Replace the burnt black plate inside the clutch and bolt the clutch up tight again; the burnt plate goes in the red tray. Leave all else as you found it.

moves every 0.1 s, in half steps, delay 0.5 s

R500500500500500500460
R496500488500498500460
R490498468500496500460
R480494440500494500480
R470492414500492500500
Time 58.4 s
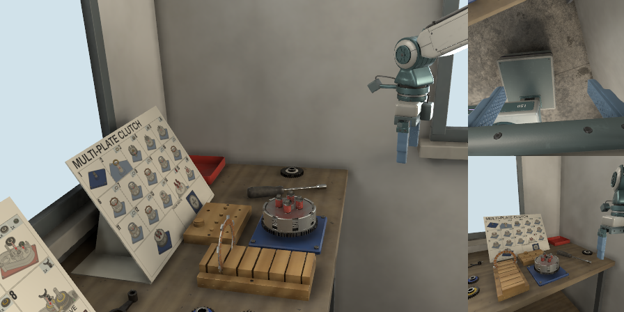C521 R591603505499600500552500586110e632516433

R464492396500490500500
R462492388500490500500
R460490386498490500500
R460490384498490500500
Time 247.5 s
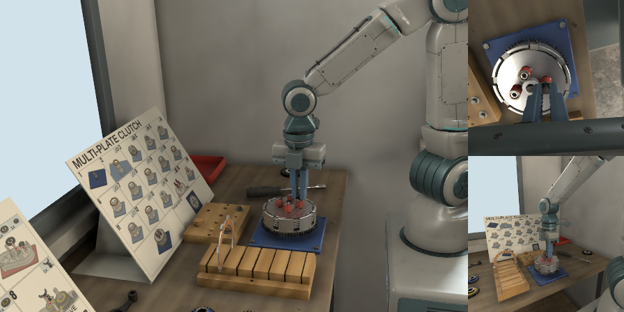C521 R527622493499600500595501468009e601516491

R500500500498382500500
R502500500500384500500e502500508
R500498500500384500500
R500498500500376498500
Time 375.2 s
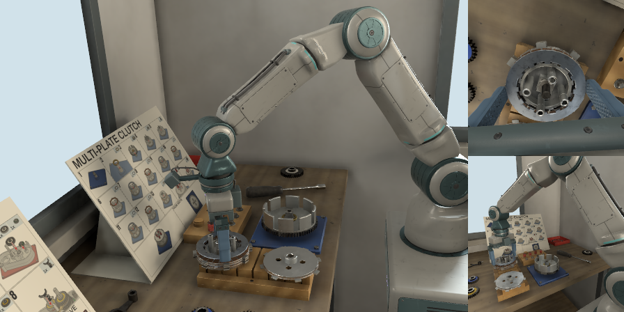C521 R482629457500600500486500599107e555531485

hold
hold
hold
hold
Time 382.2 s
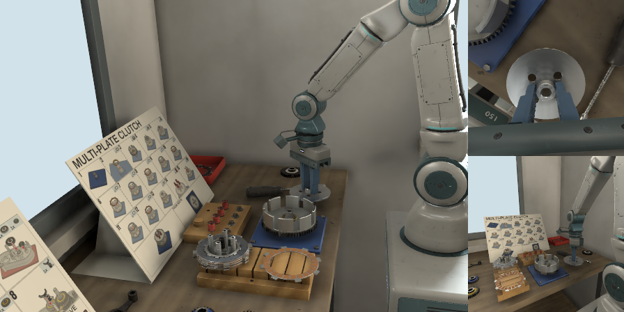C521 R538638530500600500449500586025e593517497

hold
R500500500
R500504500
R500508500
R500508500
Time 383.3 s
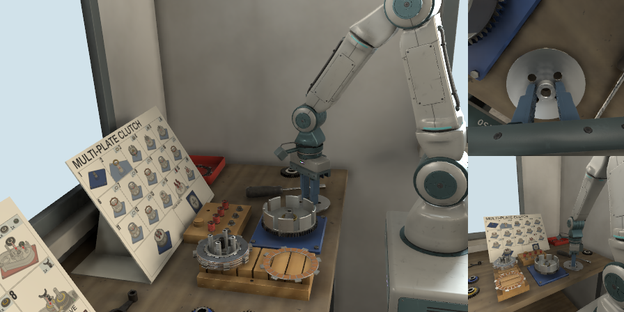C521 R538644530500600500449500586025e586518501

hold
hold
hold
R500500500500500500511
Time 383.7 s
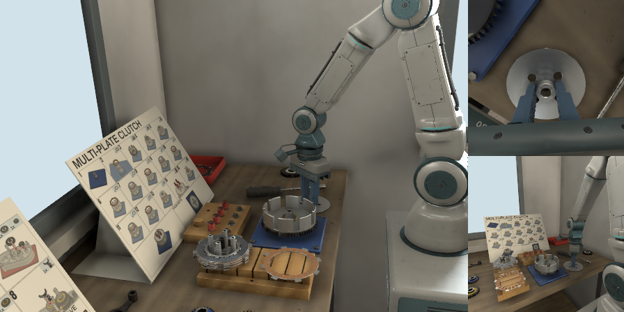C521 R538645530500600500449500586025e586519501

hold
hold
hold
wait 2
R500478500
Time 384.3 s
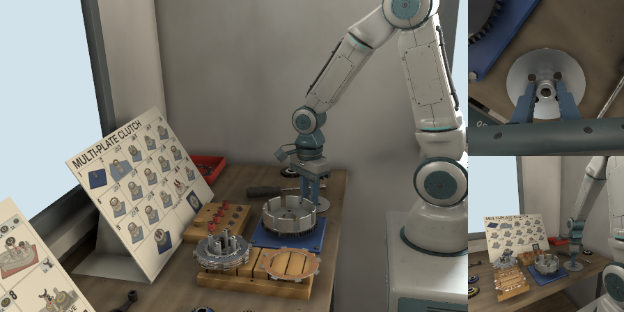C521 R538644530500600500449500586036e586519501

R500452500
R500426498500502500500
R496414490500506500540
R488430466500508500540
R478456438500510500540
R468482408500514500534
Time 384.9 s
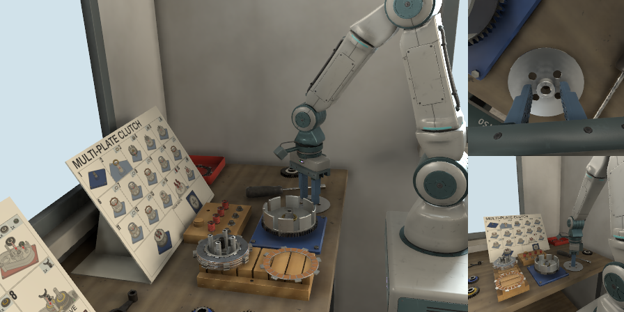C521 R538641530500600500449500586036e587518500

R462496388500516500500
R460502380500514500500
R458502378500514500500
R458502376498514500500
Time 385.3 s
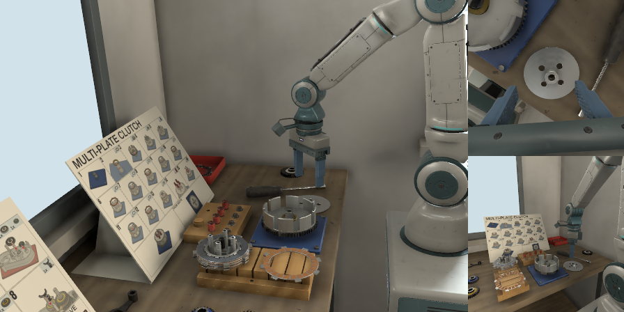C521 R536626525500600500453500588091e599516493

R458502376498516500500
R458502378498516500500
R458502378500514500500
R458502378500514500500
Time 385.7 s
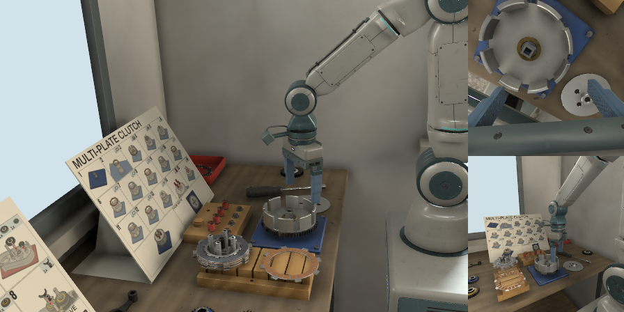C521 R529625501500600501463499593110e600516490

R460502382498514500500
R466506398498514502500
R472512420500512502500
R484520452500508500500
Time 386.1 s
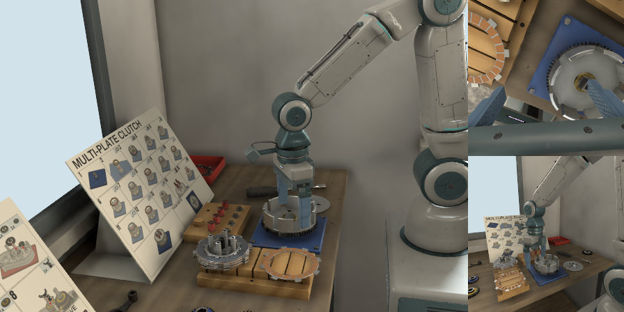C521 R520625474500600500474500596110e593516488

R492526478498504500500
R498518494
hold
hold
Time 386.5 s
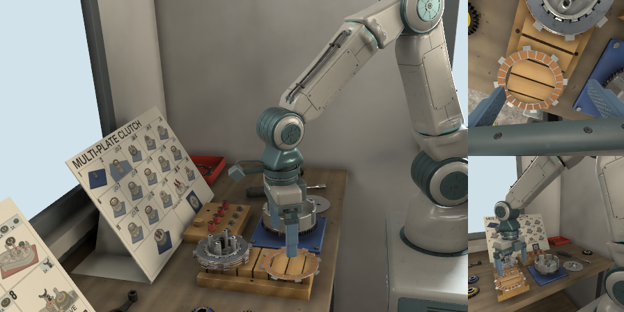C521 R513626450500600501484499599110e580519485

hold
hold
R494508500500502500500
R490518500
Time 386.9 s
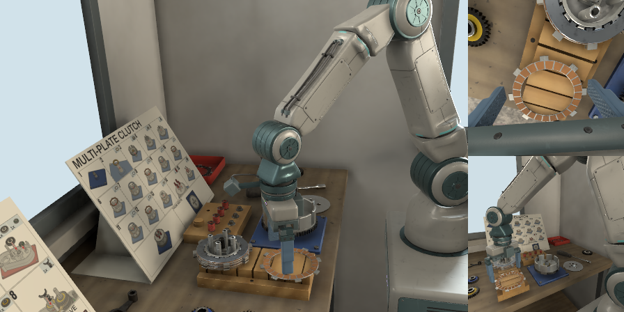C521 R511630446500600500486500599110e574522482

R492526500
R498524500
R504516500
R508506502
R510500502
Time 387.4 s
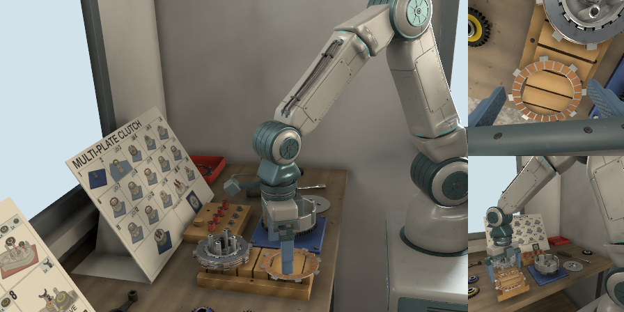C521 R511630446500600500487500599110e573522482

R510500502
hold
R502500500
hold
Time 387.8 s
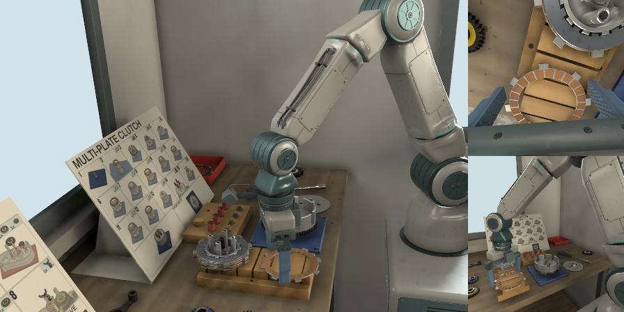C521 R510635446500600500487500599110e570523482

hold
hold
R500502500
R500504500
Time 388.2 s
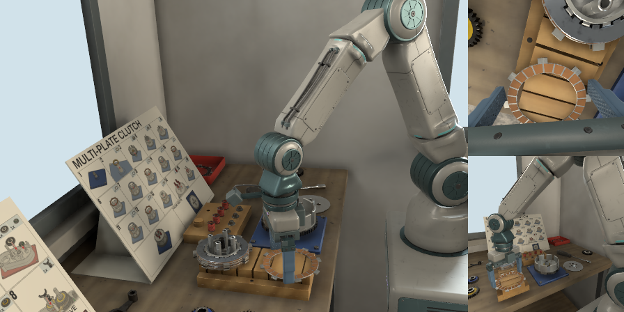C521 R512635446500600500487500599110e571523482

R500506500
R500500500
hold
hold
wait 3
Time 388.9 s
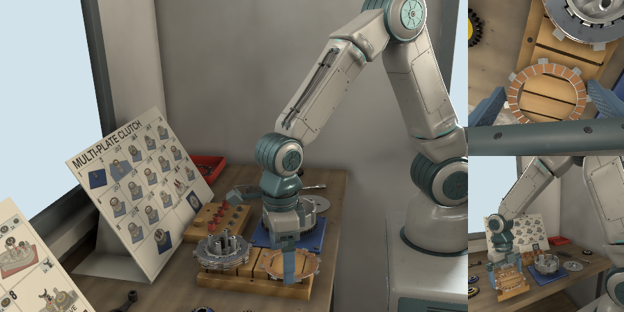C521 R512635446500600500487500599110e571523482

R500500500500500500494
hold
R500500500500500500494
hold
hold
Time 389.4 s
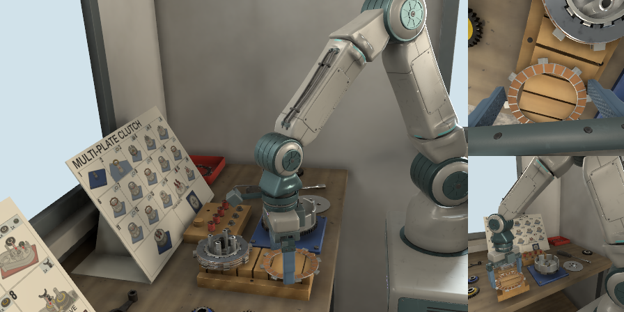C521 R512635446500600500487500599110e571523482

hold
R500482502
R496464502
R478446508
R454438514
R426448524500498500500
R406464532
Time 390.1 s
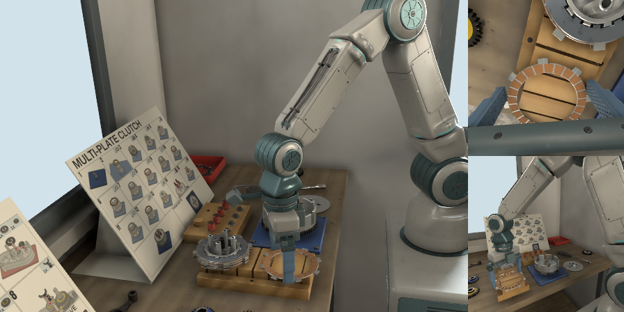C521 R512635446500600500487500599107e571523482

R396476536
R402482532
R422496526
R444512520
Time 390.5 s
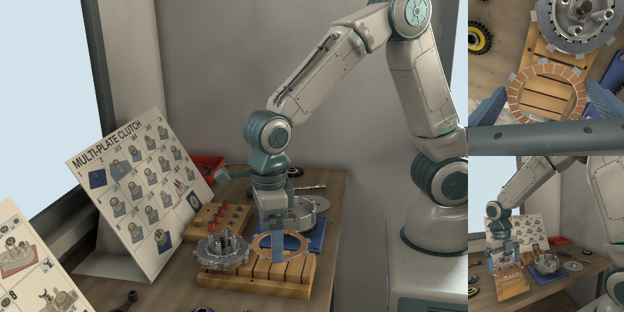C521 R505623448500600500487500599107e573522483

R468522510
R486524502
R498516500
hold
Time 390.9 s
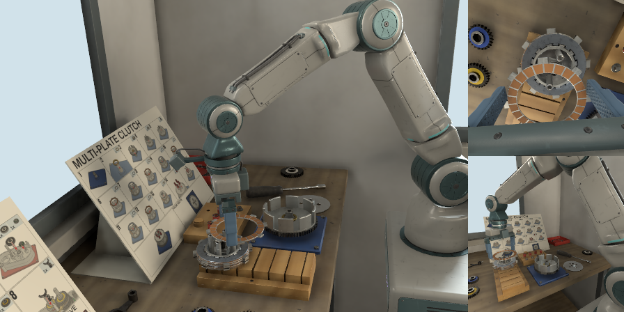C521 R484618455500600500486500599107e561527485

hold
hold
hold
hold
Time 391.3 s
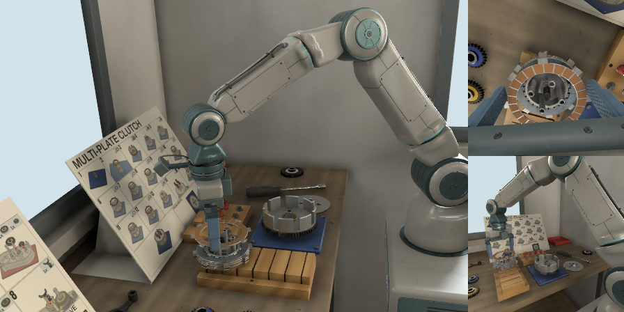C521 R478623456500600500486500599107e554531485

R500502500
R500506500
R502510500
R502510500
R500510500
R500510500
R500512500
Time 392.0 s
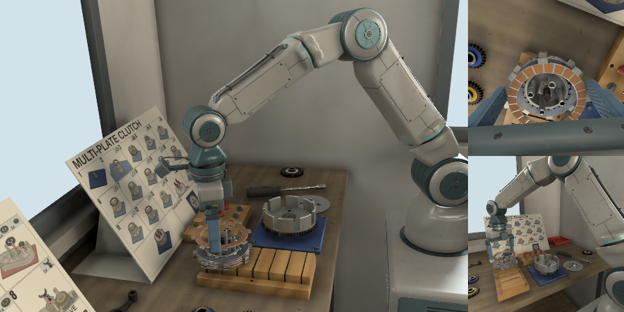C521 R478623456500600500486500599107e554531485

R500510500
R500510502
R500512502
R500512500
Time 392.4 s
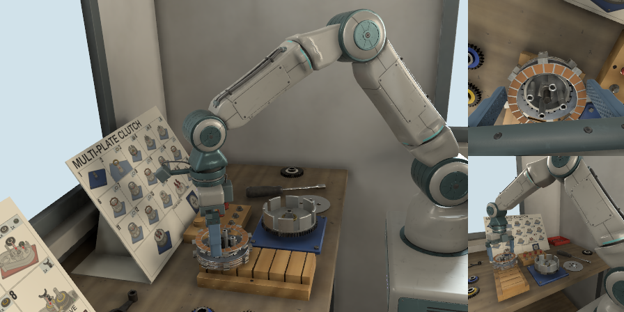C521 R478626456500600500486500599107e553532485

R500512500
R500510500
hold
hold
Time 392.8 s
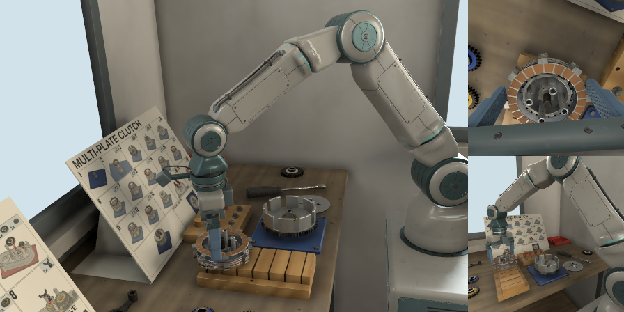C521 R478628456500600500486500599107e552532485

hold
hold
hold
hold
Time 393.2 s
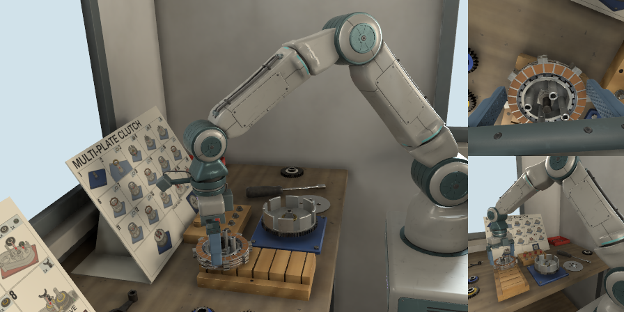C521 R478630456500600500486500599107e551533485

hold
hold
R500500500500500500510
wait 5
R498498500
R494492500
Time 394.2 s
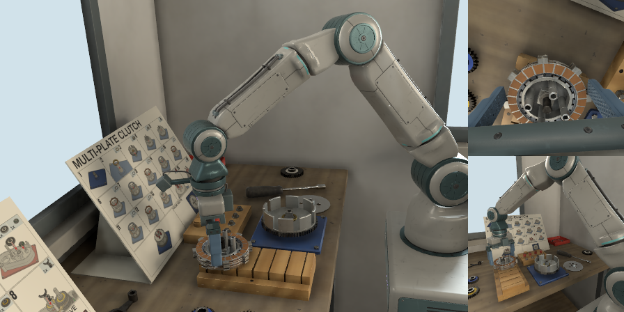C521 R478630456500600500486500599110e551533485

R494476500
R500460500500504500460
R514454502500528500500
R526462502500550500500
R526484502500552500500
R518502502500542500500
R510508502500524500500
